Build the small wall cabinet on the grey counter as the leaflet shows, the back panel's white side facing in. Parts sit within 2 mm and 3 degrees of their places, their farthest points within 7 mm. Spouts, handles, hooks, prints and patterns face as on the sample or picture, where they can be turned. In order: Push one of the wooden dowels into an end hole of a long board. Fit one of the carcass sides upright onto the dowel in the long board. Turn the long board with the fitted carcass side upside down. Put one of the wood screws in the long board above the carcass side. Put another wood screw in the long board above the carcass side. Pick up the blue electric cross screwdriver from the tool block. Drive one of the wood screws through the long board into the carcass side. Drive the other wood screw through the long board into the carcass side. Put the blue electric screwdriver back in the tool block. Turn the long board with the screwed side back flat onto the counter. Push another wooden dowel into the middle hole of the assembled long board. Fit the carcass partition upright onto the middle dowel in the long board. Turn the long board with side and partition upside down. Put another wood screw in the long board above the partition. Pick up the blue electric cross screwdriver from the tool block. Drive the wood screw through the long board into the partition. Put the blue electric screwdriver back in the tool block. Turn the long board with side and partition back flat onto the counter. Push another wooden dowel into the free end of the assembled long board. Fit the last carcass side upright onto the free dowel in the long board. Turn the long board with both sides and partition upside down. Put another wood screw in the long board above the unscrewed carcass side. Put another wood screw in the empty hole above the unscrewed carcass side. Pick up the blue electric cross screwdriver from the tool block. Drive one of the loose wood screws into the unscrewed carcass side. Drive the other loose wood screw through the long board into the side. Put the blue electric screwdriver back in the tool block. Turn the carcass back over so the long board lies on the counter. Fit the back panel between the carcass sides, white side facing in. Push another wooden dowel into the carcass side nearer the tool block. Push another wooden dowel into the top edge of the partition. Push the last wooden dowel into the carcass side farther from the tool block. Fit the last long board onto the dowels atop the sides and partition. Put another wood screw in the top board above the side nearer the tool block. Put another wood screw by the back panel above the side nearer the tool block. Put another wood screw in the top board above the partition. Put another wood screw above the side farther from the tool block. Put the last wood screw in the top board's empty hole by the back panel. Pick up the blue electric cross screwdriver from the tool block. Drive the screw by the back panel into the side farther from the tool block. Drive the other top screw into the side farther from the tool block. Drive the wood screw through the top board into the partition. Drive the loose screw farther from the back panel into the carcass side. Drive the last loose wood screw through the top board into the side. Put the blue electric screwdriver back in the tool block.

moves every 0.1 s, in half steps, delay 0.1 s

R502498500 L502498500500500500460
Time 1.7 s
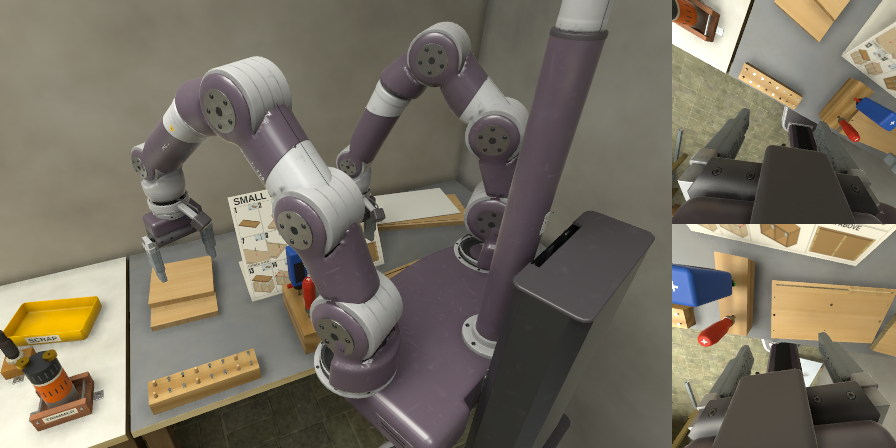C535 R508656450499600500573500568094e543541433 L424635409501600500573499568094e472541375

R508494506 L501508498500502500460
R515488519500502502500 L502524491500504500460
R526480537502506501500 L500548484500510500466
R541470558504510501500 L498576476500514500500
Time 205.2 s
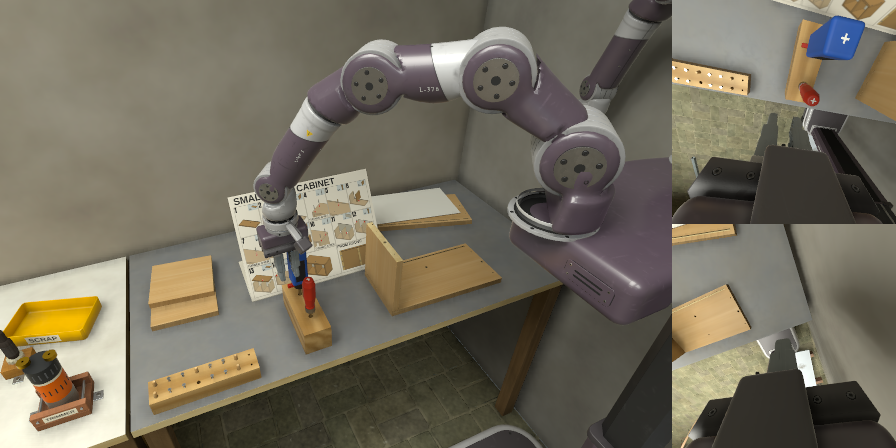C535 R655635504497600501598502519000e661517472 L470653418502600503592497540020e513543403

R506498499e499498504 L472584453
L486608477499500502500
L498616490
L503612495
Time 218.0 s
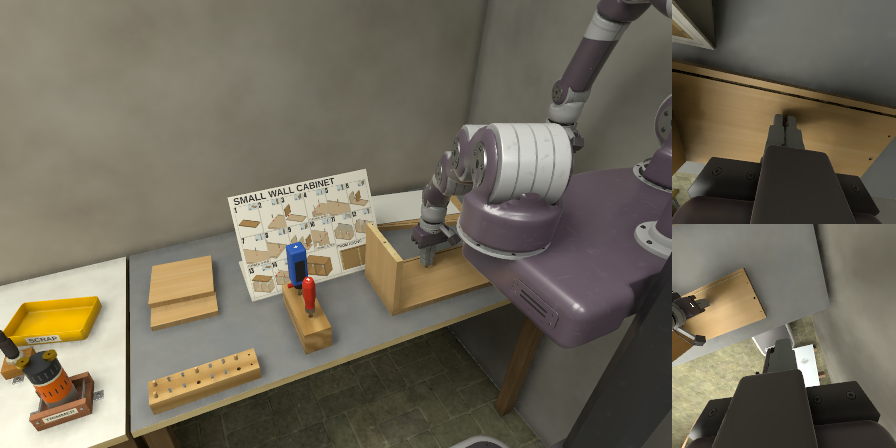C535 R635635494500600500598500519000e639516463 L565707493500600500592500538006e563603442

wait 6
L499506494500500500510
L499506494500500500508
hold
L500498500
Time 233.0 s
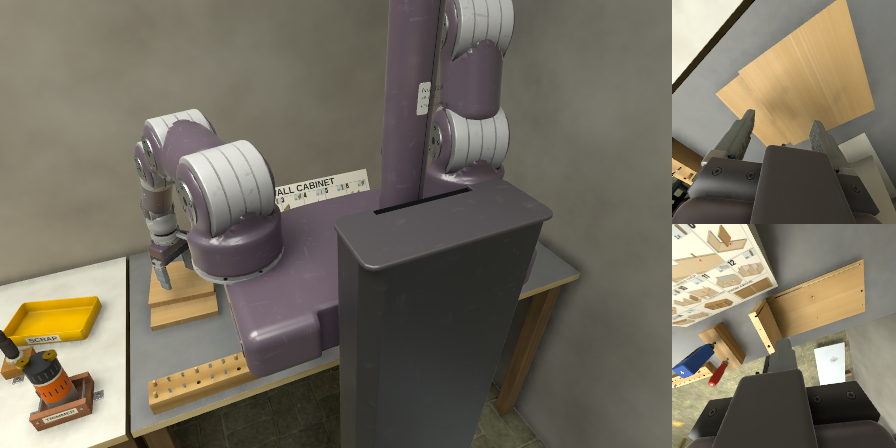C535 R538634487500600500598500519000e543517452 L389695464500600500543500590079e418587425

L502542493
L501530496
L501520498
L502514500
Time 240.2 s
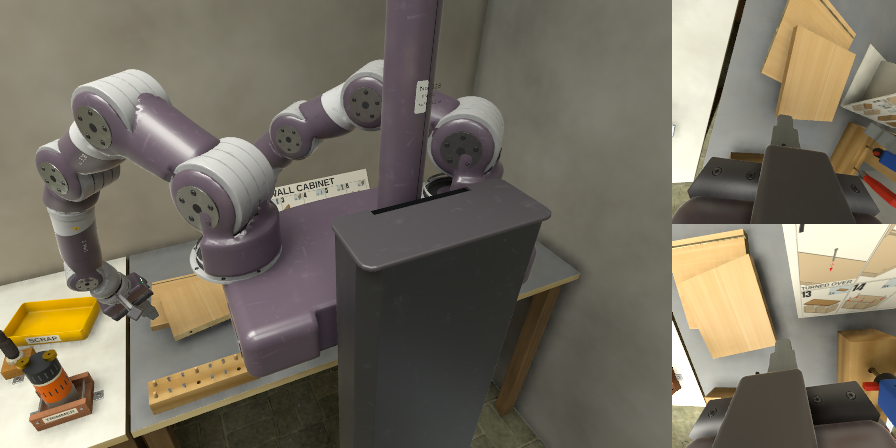C535 R434685453480597513589513543000e483573430 L388686425521591537577461551000e402570392

L504498499
hold
hold
hold
R500508498 L504510501
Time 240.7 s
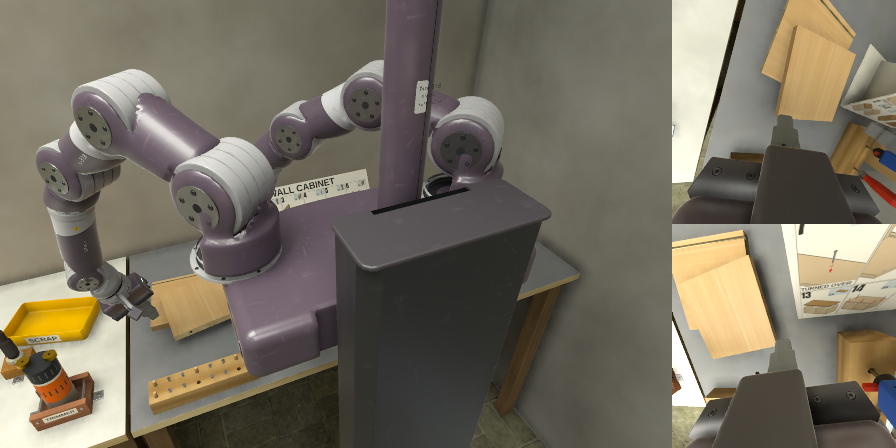C535 R434685454480597513589513543000e483573431 L388686425521591537577461551000e402570392

R495522497 L504526501
R491540498 L503546503
R487552499 L503558503
R493558498 L505562503
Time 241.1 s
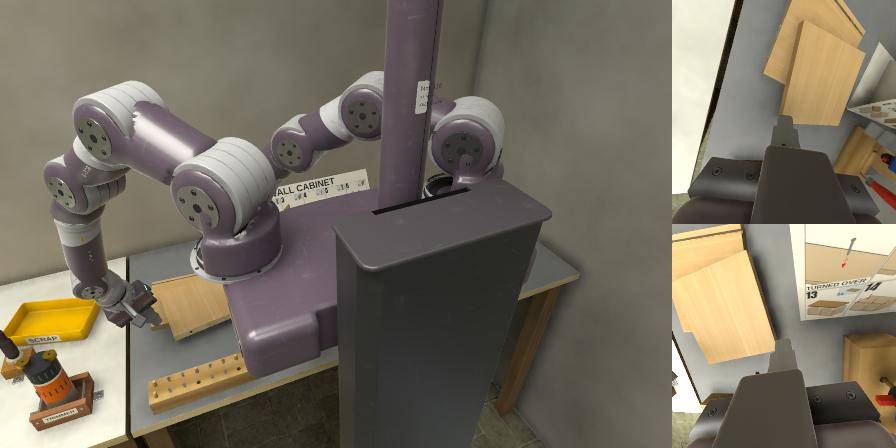C535 R432692453480597513589512543000e483579430 L388694425521591537577461551000e402576392

R497556497 L507558502500500500500
R497544495 L509546504
R494532493 L512532505
R492520492 L514518507
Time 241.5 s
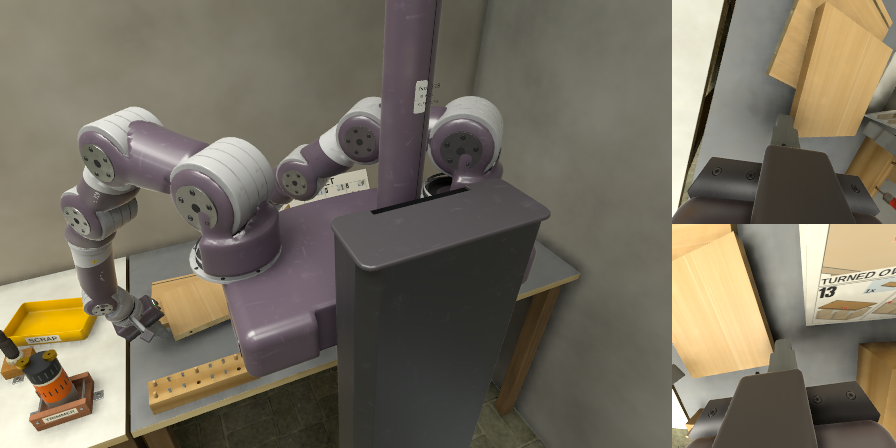C535 R430703453480597513589512543000e484594429 L389706426522590537576461551000e403589392

R487508491 L514508507
R490502492 L514502505
R492500494 L514500505
hold
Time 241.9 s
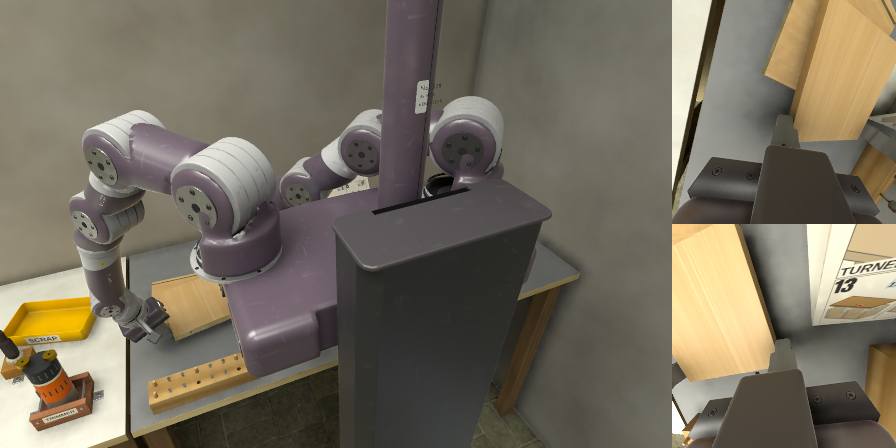C535 R428706451481597513589512544000e485600427 L391708428520591537577462551000e405592393

hold
R493496496 L515500500
hold
L515498500
R494486493499502504500 L516488498
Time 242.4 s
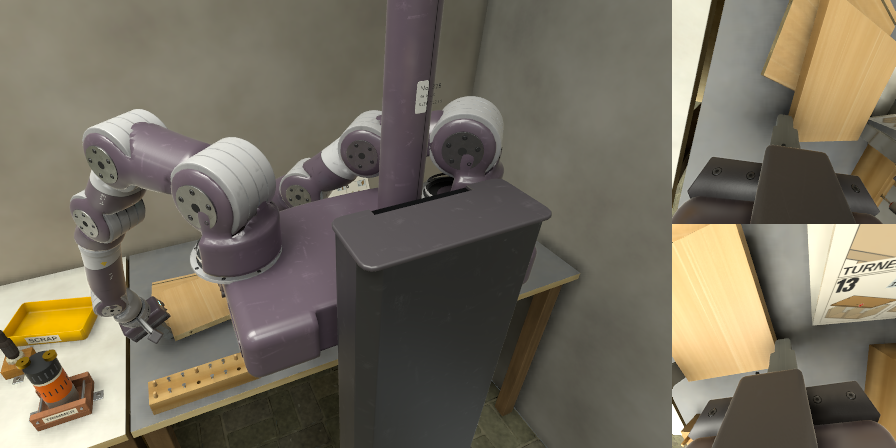C535 R428706451482597513589511544000e485600427 L391708428520591536577463552000e405592394

R497474488 L519476495
R499456486 L520460491
R498440484 L522446488501500496500
R499430486497500503500 L522436490
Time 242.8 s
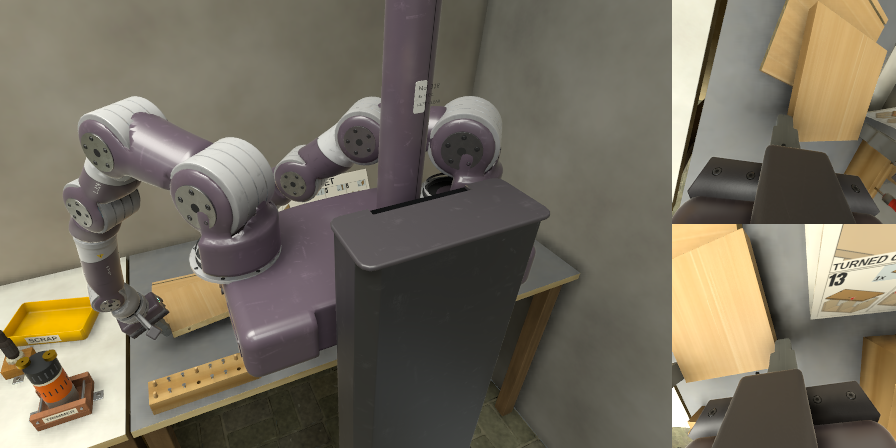C535 R429700450481597513589511543000e483593427 L392702426519591536577463552000e405586393

R497428488 L521434495500502494500
R493426496 L516432500
R490430501 L514434505
R485430506501502504500 L507436513503500495500
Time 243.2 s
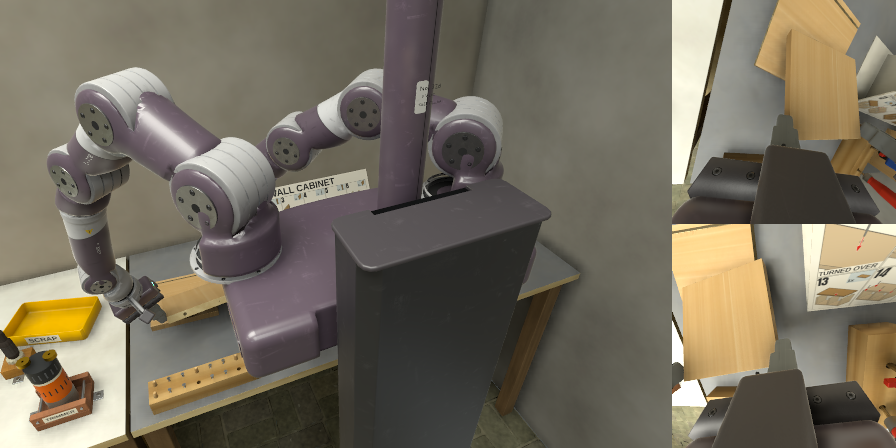C535 R430686449482598512589511543000e481577427 L393688425520591536577463551000e405572393

R481434513501500506500 L503440520
R473442525501500506500 L497448530503500497500
R468450535504502507500 L491454539506500499500
R465460540504500507500 L487464547506500499500
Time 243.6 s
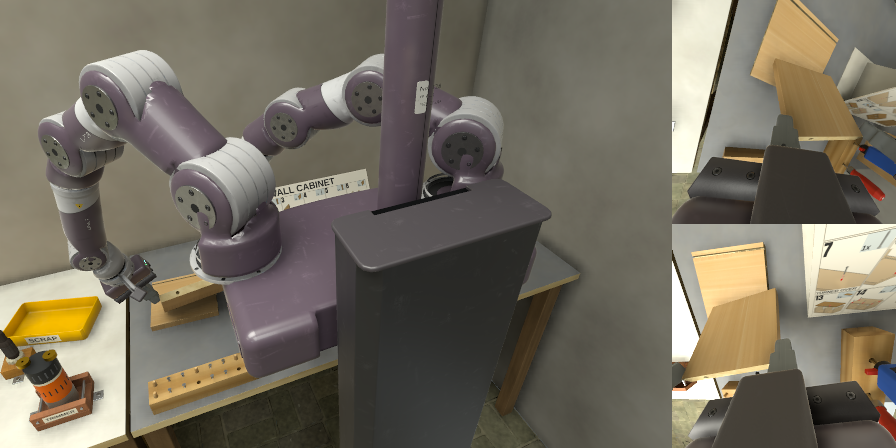C535 R427674453481597514589511543000e481567429 L390676430519591537578463551000e405561394

R463468540504500507500 L485474547506500499500
R465476540504500507500 L487480545506500499500
R466480535504500507500 L490484542506500499500
R470482530 L493486537506500499500
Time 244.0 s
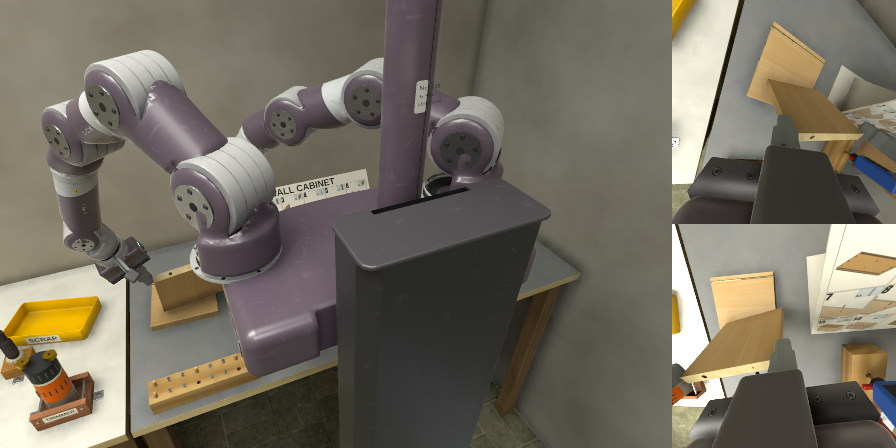C535 R421669463479596517589511544000e481567432 L384671439517590539578463550000e405558398

R474482527502500508500 L494488534506500499500
R475484523502500508500 L497492530505500497500
R478486518502500508500 L498494525505500497500
R481492513 L503498520
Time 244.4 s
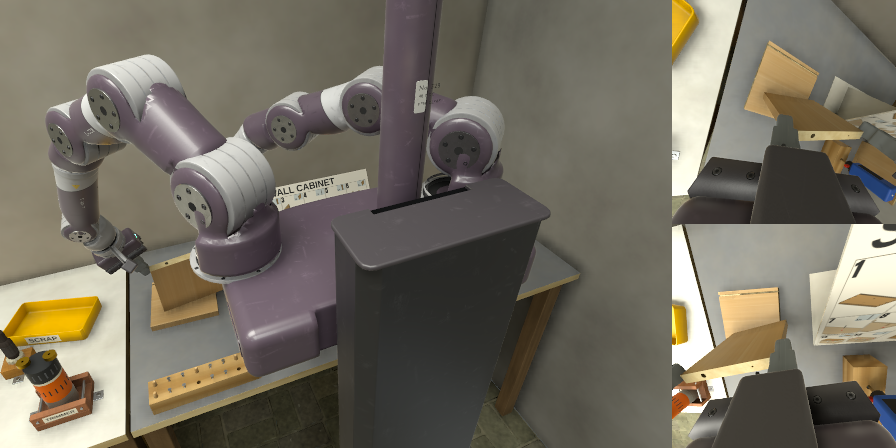C535 R417667469478596519589511544000e481570435 L380669446517589542579463549000e405560400

R485498506501500506500 L507504513503500497500
R490504501 L510508508
R493510496 L514514505
R493512496 L513516503
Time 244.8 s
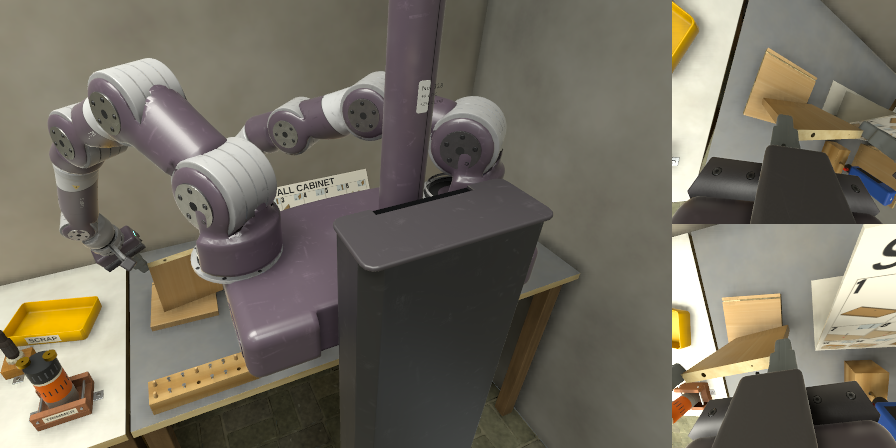C535 R416667471477595520589512544000e481573435 L379669448516589543579462548000e404561401

hold
hold
L514516505
hold
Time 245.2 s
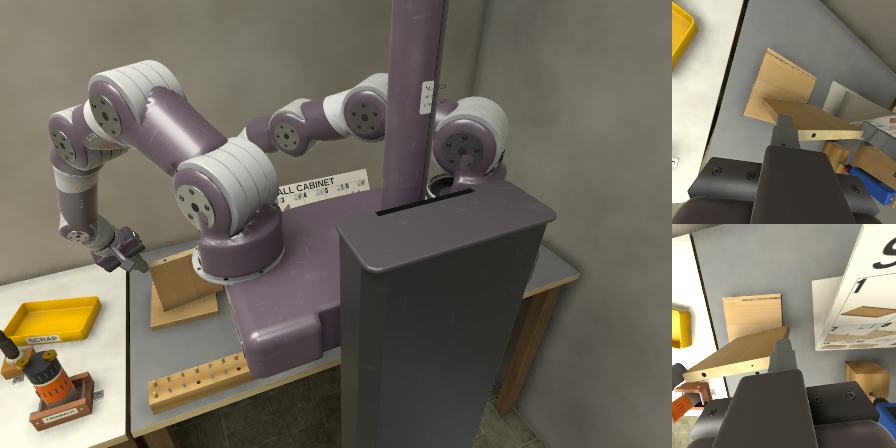C535 R416667471476595520589512544000e481574435 L379669448516589544579462548000e404562401

hold
hold
R493512498 L512514507
R492512500 L511514510
R489512505 L507514513
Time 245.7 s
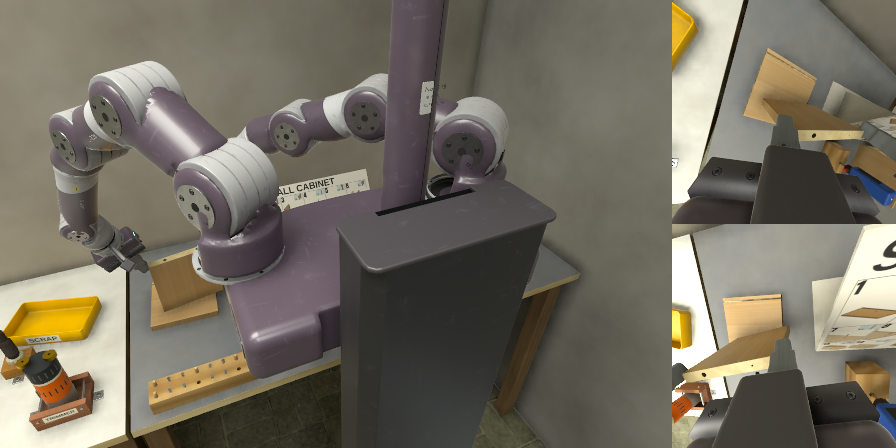C535 R416667472476595520589512545000e481574436 L379669448516589543579462548000e404562401

R485512508 L506514517
R484514510 L505512519
R485514508 L506512517
R489512505 L507512513
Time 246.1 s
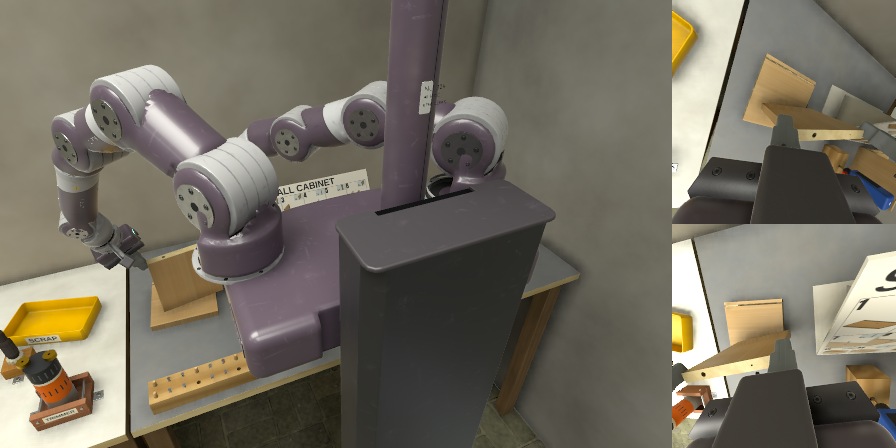C535 R414667475476595520589512544000e481577437 L377669451516589544579462548000e403564403

R492512500 L510512508
hold
hold
hold
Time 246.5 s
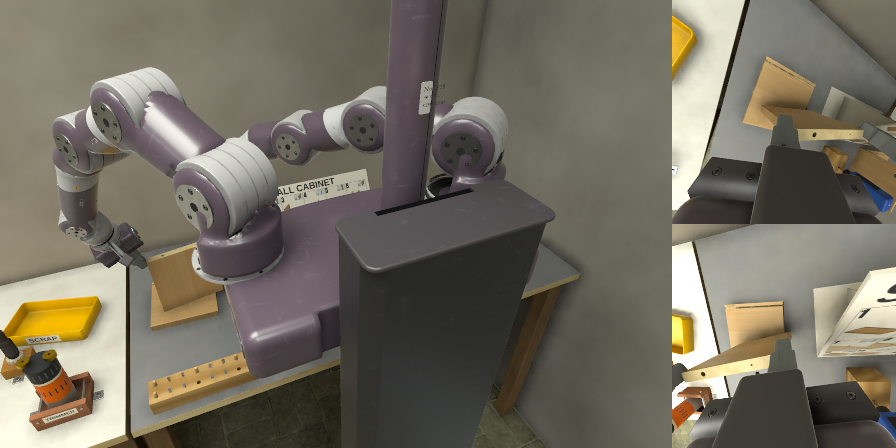C535 R413667476476595520589512544000e481580437 L376669452516589544579462548000e403565403

hold
R497510497 L511510503
R500508498 L508508500
R504504501 L505504497
R511500503 L500500494
R519494510 L491494488
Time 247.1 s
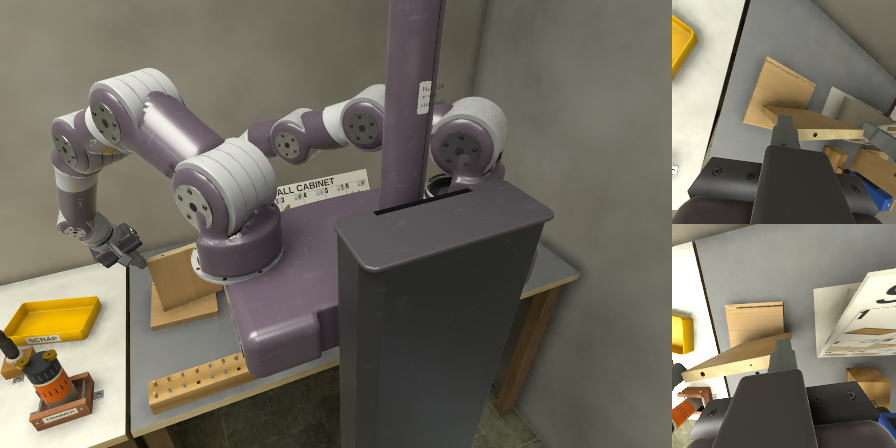C535 R414667476476595520589513545000e481579437 L376670452517588543578461548000e403565403

R526486512 L482486484
R525484510 L484484485
R522486507 L489488488
L494492493
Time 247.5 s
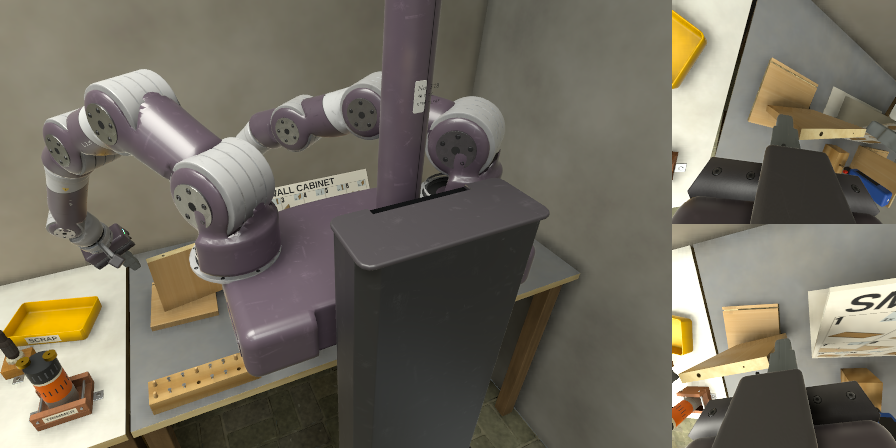C535 R417666478475595520589514544000e483572439 L372668449518588543578461548000e401564401

hold
hold
hold
hold
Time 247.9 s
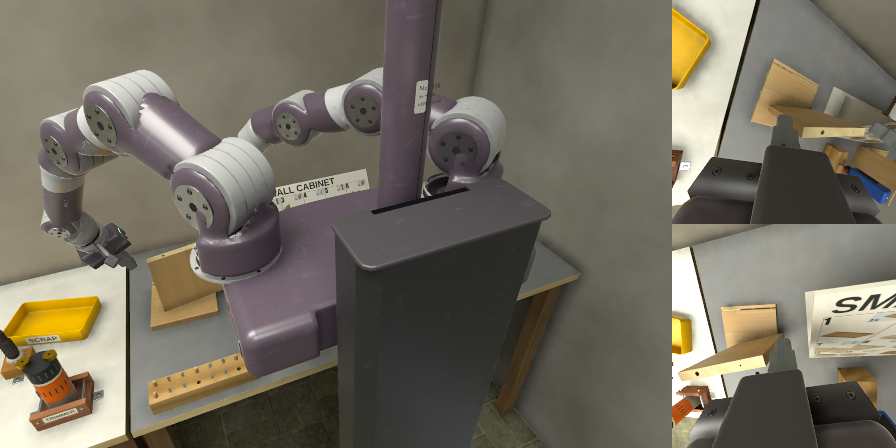C535 R418665479476595520589513544000e483571440 L371667449518588543578461548000e401564400

L505498497
hold
R504494499 L501494498
R506486499 L501486498
